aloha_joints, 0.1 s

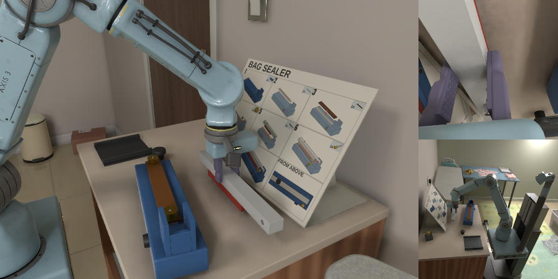R joints 26 25 6 104 -19 61 -121, 509 -176 52, 0 1 -100, -100 8 0, 29. Torso joints 414. Base. Camera 211 -688 398, 43 81 -40, 88 -48 -2
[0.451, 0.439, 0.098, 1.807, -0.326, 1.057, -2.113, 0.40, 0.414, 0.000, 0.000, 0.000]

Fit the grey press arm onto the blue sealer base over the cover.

[0.457, 0.378, 0.101, 1.781, -0.350, 1.152, -2.143, 0.01, 0.414, 0.000, 0.000, 0.000]
